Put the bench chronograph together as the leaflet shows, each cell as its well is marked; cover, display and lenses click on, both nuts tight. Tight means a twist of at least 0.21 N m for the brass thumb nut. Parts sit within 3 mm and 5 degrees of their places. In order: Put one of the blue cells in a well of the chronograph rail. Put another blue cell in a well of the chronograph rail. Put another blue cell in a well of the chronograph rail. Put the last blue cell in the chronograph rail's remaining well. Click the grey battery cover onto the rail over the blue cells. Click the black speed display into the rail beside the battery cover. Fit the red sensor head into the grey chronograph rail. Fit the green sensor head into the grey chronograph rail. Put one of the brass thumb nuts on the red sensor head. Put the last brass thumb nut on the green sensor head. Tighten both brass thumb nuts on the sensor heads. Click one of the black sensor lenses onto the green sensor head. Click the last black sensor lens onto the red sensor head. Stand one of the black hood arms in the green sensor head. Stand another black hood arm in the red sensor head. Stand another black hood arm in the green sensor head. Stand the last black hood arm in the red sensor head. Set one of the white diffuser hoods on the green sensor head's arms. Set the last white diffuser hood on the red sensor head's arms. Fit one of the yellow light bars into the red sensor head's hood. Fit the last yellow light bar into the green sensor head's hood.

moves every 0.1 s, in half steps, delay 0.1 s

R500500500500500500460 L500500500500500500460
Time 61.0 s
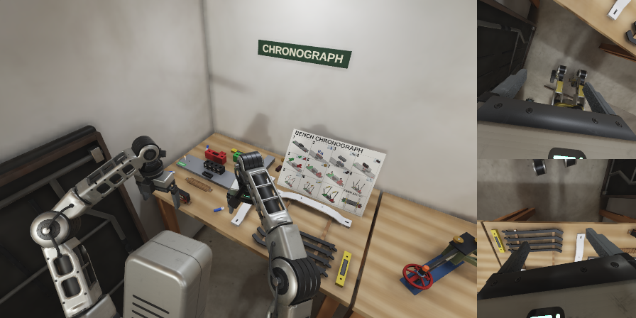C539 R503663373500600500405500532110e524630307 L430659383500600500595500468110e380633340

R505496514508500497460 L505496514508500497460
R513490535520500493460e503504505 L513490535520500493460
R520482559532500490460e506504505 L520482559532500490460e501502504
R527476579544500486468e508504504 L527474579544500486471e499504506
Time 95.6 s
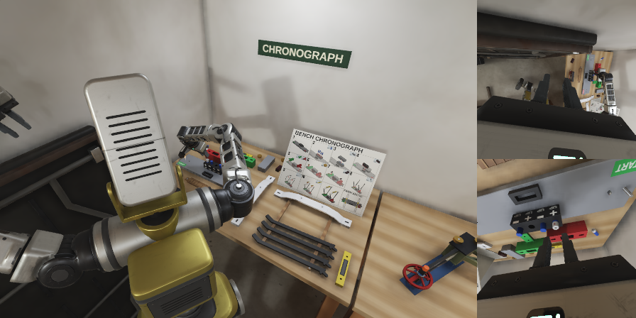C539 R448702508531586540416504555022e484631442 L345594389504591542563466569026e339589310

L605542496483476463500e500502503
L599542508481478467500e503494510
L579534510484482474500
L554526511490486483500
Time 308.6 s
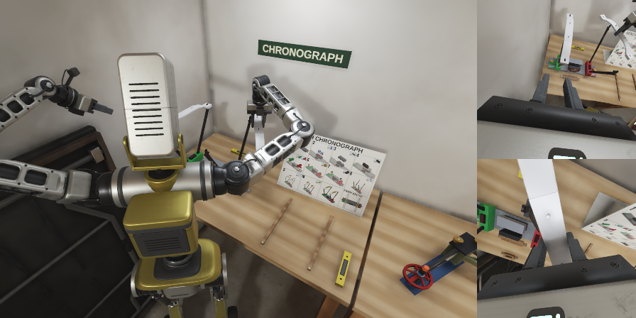C539 R514651501498599510600502500039e550622437 L373608451541565564583502445028e337587346

R389440503503536498500e433442540
R388444494505538497500e430424525
R388448484506538498500e428428517
R389456476508538497500e425432509
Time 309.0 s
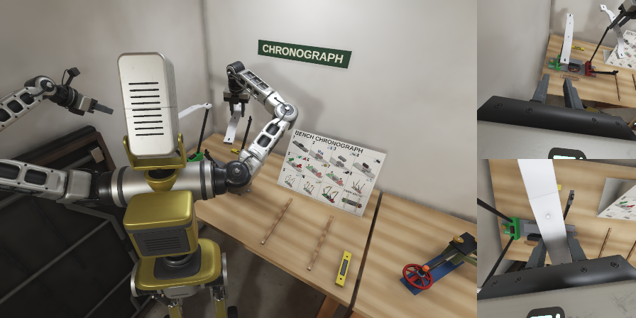C539 R490638502503599513596500474039e535609446 L373608452541565564583502445028e337587346

R395466469507536495500e426440506
R414478468508530497500e439458504
R440492474506522498500e458476503
R471498486
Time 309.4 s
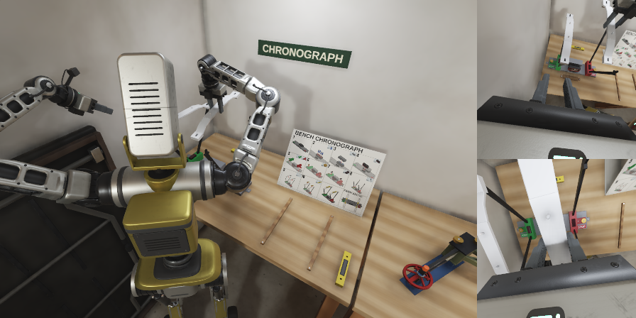C539 R467630495510598517586500450039e520597448 L373608451541565564583502445028e337587346

R490500497500504500500
hold
hold
R516506488497500502500
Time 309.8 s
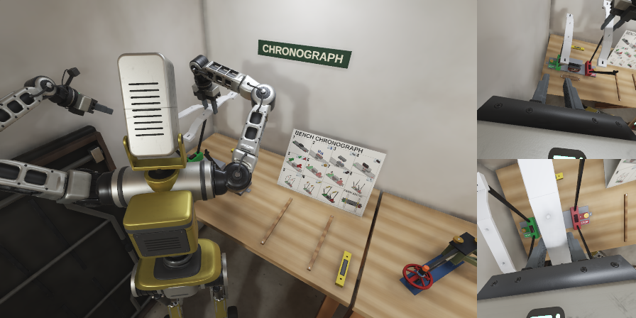C539 R463630494511598517583500445039e516595448 L373608451541565564583502445028e337587346

R534514476493500505500
R549520465490500507500
R557522459487500509500
R560524457486500508500
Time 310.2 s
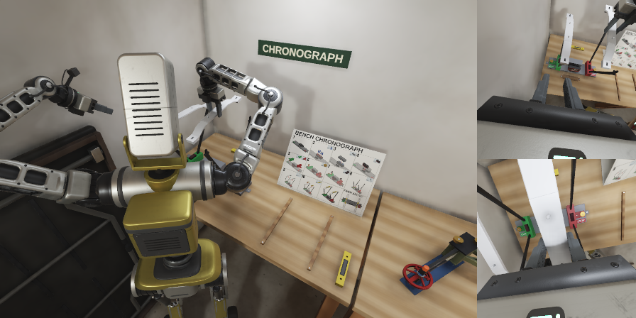C539 R470633489508599513583501445039e524598446 L373608451541565564583502445028e337587346

R557524459486500508500
R547518466489500505500
R533514474492500506500
R517508486
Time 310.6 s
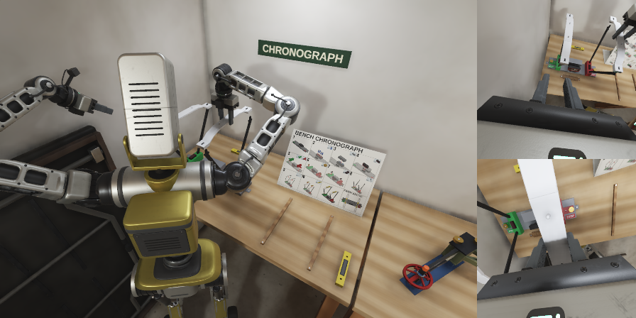C539 R482638481502600504583500445039e538604441 L373608451541565564583502445028e337587346

R505506497
R500512500500500497500
R501518502502500496500
R502514503503500498500
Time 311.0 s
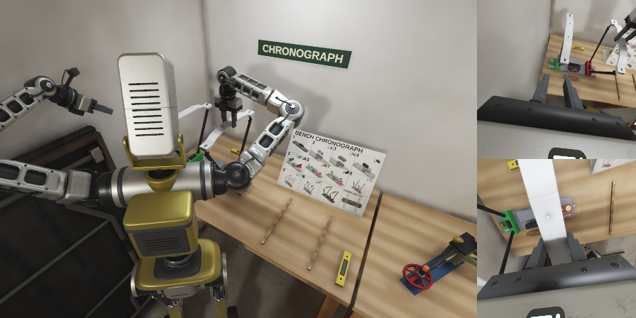C539 R484640479501600502583500445039e540606439 L373608451541565564583502445028e337587346

R503506505
R504502509
R506504513498500501500
R506508508495500503500
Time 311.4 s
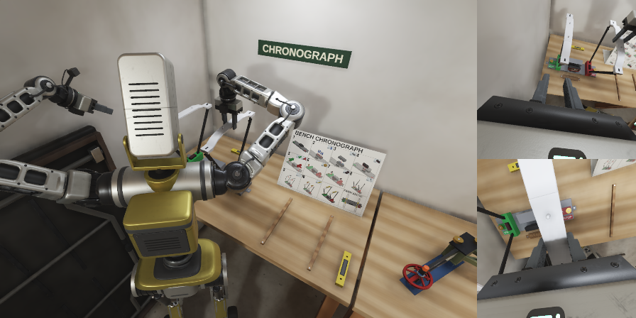C539 R485642480502600504583500445039e541607439 L373608451541565564583502445028e337587346

R502512503493500505500
R500514500
R498512497498500501500
R497508495
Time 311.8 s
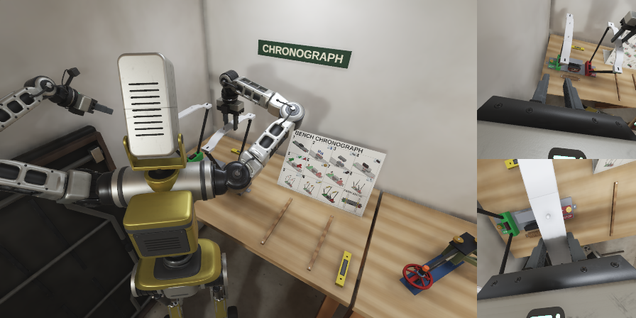C539 R485645481500600500583500445039e541609440 L373608451541565564583502445028e337587346

R495506493498498501500
R495504496
R497502500
hold
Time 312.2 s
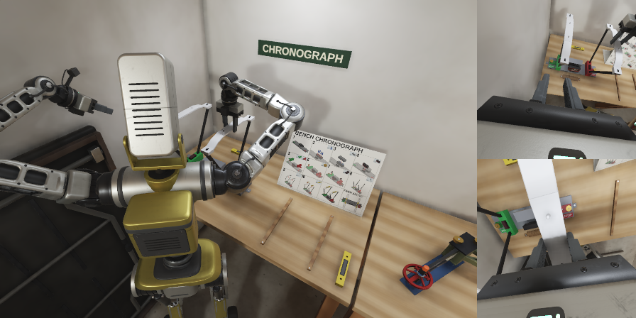C539 R484646480499600499584500446039e542609440 L373608451541565564583502445028e337587346

hold
R502500499500500500510
R500500500500500500509
R500500500
hold
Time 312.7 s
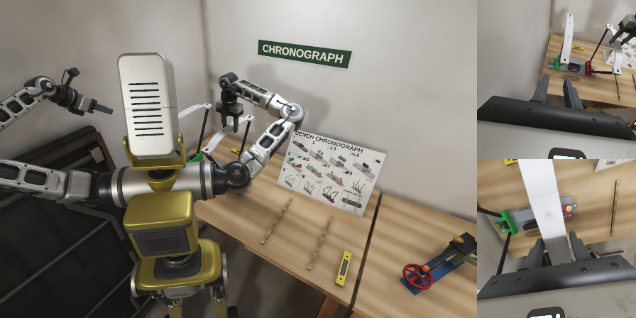C539 R484646480500600500584500446048e542609440 L373608451541565564583502445028e337587346

R500486500
R500460500
R505446507512498504500e500476486
R514448520532492507500
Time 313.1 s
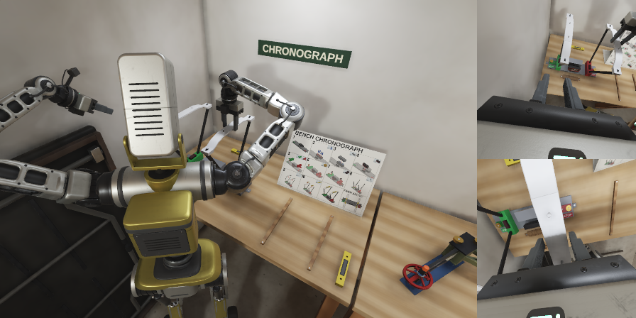C539 R484642480499600499584500446048e541608440 L373608451541565564583502445028e337587346

R528458532550488511496
R537470538562484515500
R548476540566482514500
R557476538569480510500
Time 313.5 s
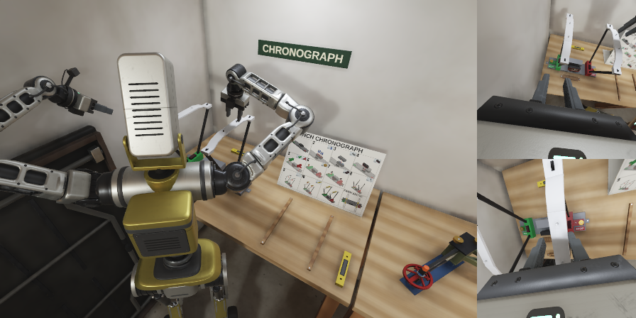C539 R490633486490594532587524457044e550610431 L373608451541565564583502445028e337587346

R572478535570480505500
R589482535569480500500
R604492532563482492500
R614510532556486482500
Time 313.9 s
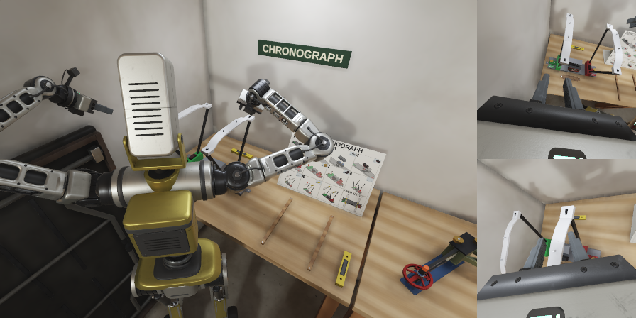C539 R505628494478566572590542488044e564628413 L373608451541565564583502445028e337587346

R606538535544490476500
R591568538530492469500e504550436
R571592538516494464500e498530467
R548608537503492463500
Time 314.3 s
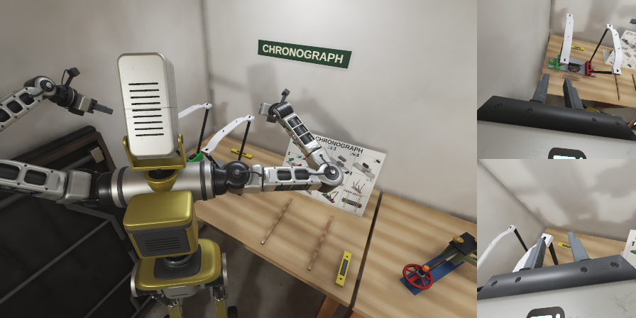C539 R528636502480542588596526509044e567642394 L373608451541565564583502445028e337587346

R527618535492488464500
R508624536482484464500
R492624537473480465500
R479624539465476468500
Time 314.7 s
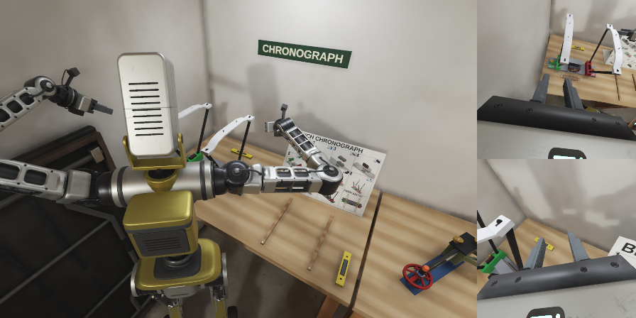C539 R535661510485551585598500518044e567641396 L373608451541565564583502445028e337587346

R470620541460470472500
R463616544458464476500
R458610547457460481500e447472626
R453606548459456487500
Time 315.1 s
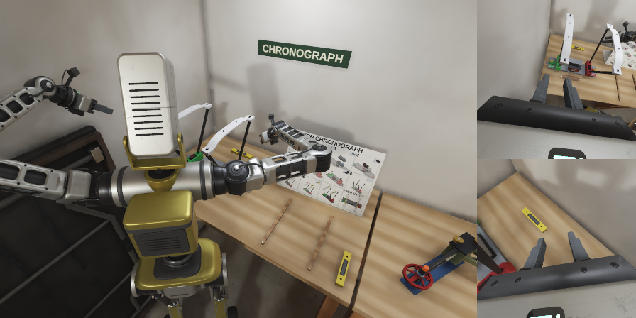C539 R529688519482575563590487541044e563635417 L373608451541565564583502445028e337587346

R453592548469454495500
R455582544482454506500
R462568539492456513500
R472544530507464520500
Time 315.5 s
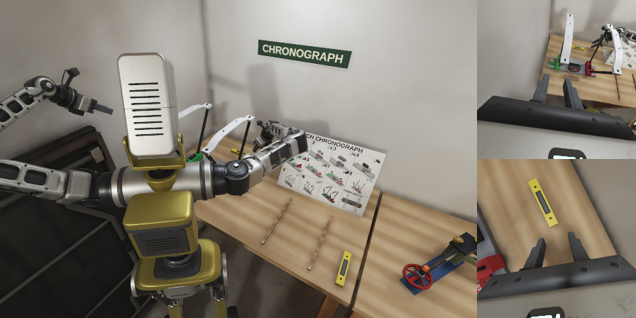C539 R519709529468588535571497571044e547638442 L373608452541565564583502445028e337587346

R484520519519472526500
R497504510517484517500
hold
R500498503503500500500
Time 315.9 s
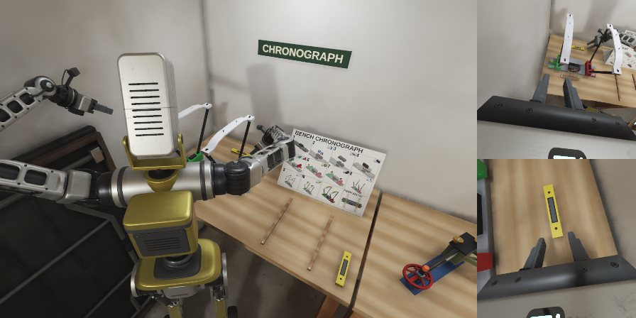C539 R514715533449579532554501584044e541649447 L373608451541565564583502445028e337587346

hold
hold
R493512505
R483526510
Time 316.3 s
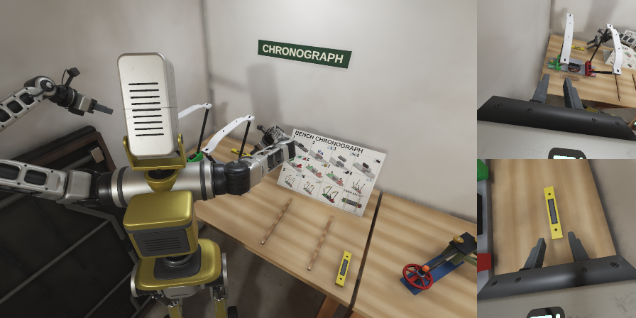C539 R514715534448579533554500584044e541649447 L373608451541565564583502445028e337587346

R476538515
R476538515
R478536513500502500500
R480530514
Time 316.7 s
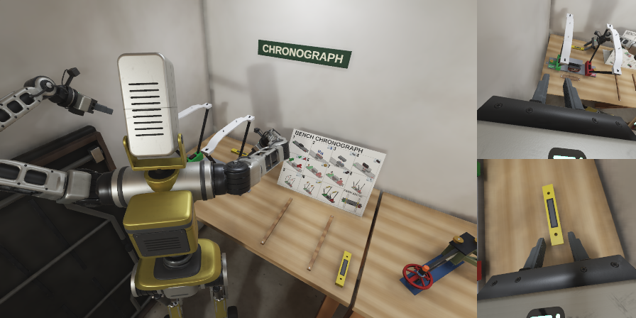C539 R510722536448579533554500584044e535653451 L373608451541565564583502445028e337587346

R489520508
R497508502500500500476
hold
R500498500
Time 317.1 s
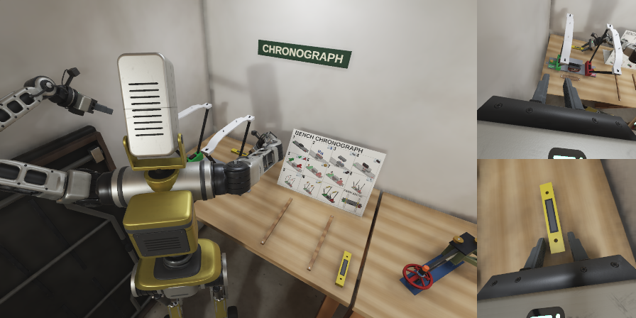C539 R507727538449579533554500584029e530657453 L373608451541565564583502445028e337587346

hold
hold
R500500500500500500493
R500500500500500500504
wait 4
R500472500
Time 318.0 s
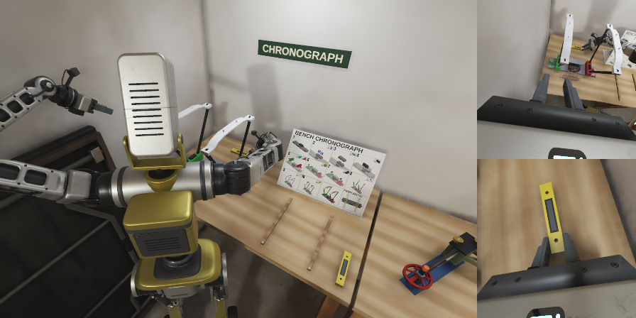C539 R507726538449579533554500584025e530657453 L373608451541565564583502445028e337587346

R504440502501502502500
R523420508503512505500
R543412516506524508500
R557402518507530510500
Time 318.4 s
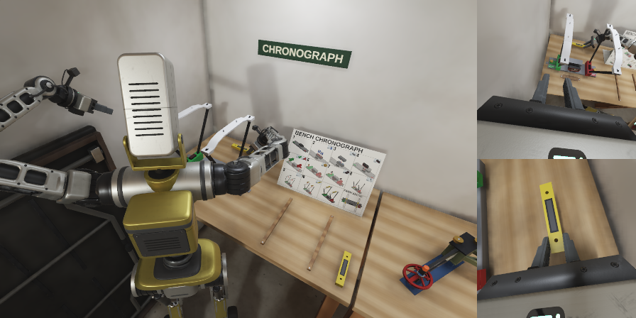C539 R509716539449578536558500582025e536651450 L373608451541565564583502445028e337587346

R559392517507530510500
R551386510505526507500e536444472 Le498500501
R541384503501518502500
R530382491496510498500
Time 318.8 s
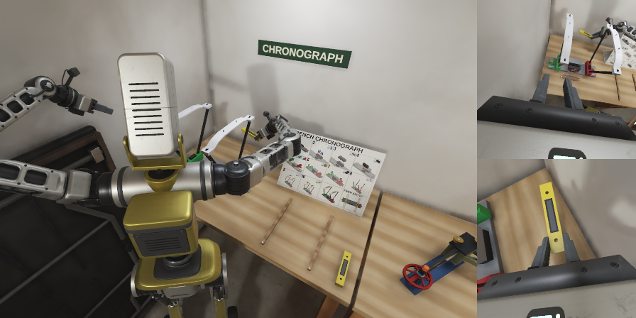C539 R521693542454573550574501567025e546640444 L373608451541565564583502445028e337587346

R520384480489506495500
R510384473483508493500
R501386467475516489500
R491388463471524486500
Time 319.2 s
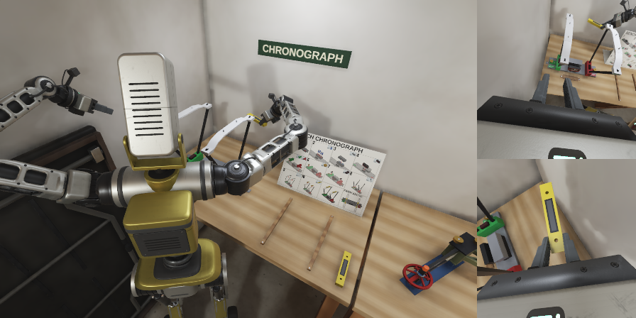C539 R526667539459578548579503562025e548628440 L373608451541565564583502445028e337587347

R483388458470532485500e471422504
R474392453472536485500
R465394451476540487500
R456402448483546490500
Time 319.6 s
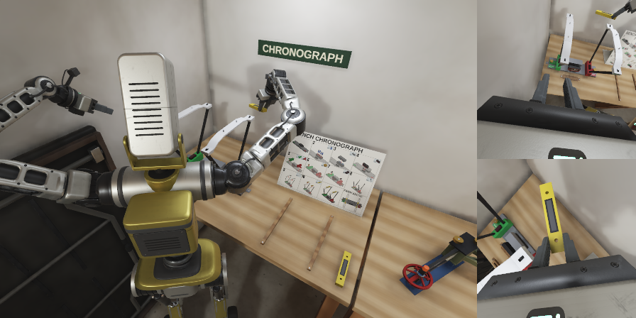C539 R523643529478590537591505542025e543612440 L373608451541565564583502445028e337587347

R448408444490550493500
R440422437497554495500
R433436430502558499500
R428460419506558501500e495454462
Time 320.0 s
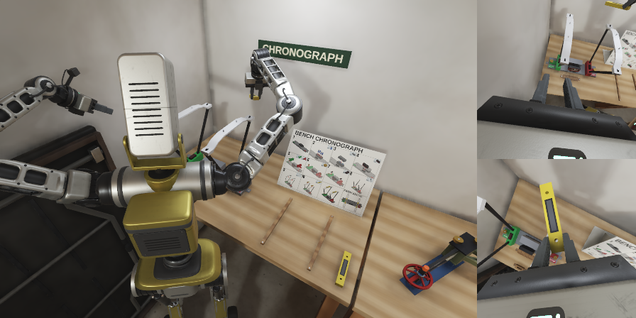C539 R512623517497594534600502506025e539599436 L373608451541565564583502445028e337587347

R426482413508554501500
R426508410512548499500
R428530413513542498500
R432548416514536495500
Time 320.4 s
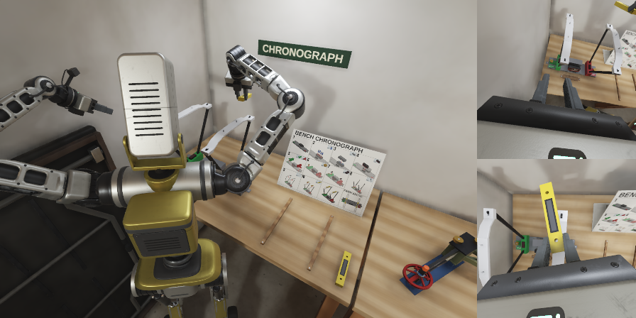C539 R496618499512591539594502466025e538591428 L373608451541565564583502445028e337587347

R434556417514528492500
R434554422516518488500e461462491
R439548428518510487500
R454540446512504489500
